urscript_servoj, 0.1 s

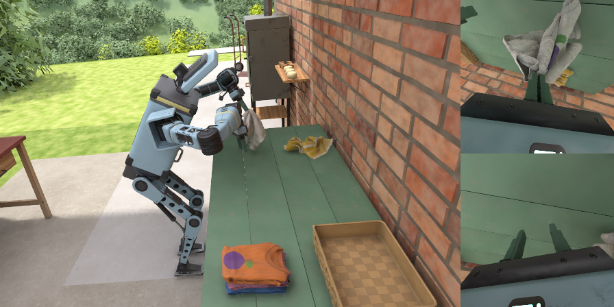R joints 128 55 -87 129 -90 97 -127, 426 -240 952, 15 -9 -98, -33 93 -13, 48. L joints 125 26 -68 121 75 -91 81, 470 18 1068, 48 -32 -81, 25 94 -22, 3. Torso joints 366. Base. Camera 381 -1815 1717, -1 89 -45, 100 -3 -9
servoj([2.2373, 0.9672, -1.5236, 2.2551, -1.5748, 1.6867, -2.2131]) # right
rq_move(143) # right
servoj([2.1814, 0.4605, -1.1915, 2.1051, 1.3128, -1.5826, 1.4161]) # left
rq_move(247) # left
set_torso([0.366])
set_base([0.000, 0.000, 0.0000])

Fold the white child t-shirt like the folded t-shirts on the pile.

servoj([2.2016, 0.4754, -1.1372, 2.0573, 1.3129, -1.5438, 1.3299]) # left
rq_move(244) # left
set_base([0.000, 0.000, -0.0002])
